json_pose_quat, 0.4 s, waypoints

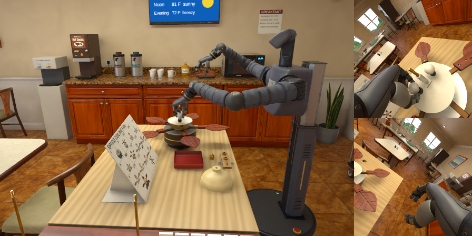R 520 -370 1174, 17 0 -99, 99 0 17, 41, tips 15 19 125, 24 75 125, 6 75 125, -10 40 66, -22 39 60. L 663 37 966, 0 -2 -100, -94 34 -1, 15, tips 14 -26 124, 15 -67 125, 7 -45 69, -10 -41 62, -22 -40 56. Base. Camera 573 1484 1437, 7 -95 -32, -100 -7 -1
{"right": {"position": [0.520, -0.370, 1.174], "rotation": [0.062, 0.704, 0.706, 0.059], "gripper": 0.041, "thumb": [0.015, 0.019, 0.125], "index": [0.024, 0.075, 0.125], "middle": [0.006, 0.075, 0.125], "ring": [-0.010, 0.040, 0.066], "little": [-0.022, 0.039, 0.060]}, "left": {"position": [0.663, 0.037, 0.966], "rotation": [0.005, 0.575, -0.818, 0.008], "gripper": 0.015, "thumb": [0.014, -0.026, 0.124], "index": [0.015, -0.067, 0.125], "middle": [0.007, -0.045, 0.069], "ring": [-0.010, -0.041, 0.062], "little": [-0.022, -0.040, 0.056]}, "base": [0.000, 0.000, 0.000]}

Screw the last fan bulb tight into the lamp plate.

{"right": {"position": [0.521, -0.369, 1.174], "index": [0.025, 0.074, 0.125], "little": [-0.021, 0.039, 0.060]}, "left": {"rotation": [0.000, 0.575, -0.818, 0.008], "gripper": 0.001, "thumb": [0.007, -0.038, 0.122], "index": [0.022, -0.055, 0.122], "ring": [-0.010, -0.042, 0.061], "little": [-0.021, -0.040, 0.056]}, "base": [0.000, 0.000, 0.001]}
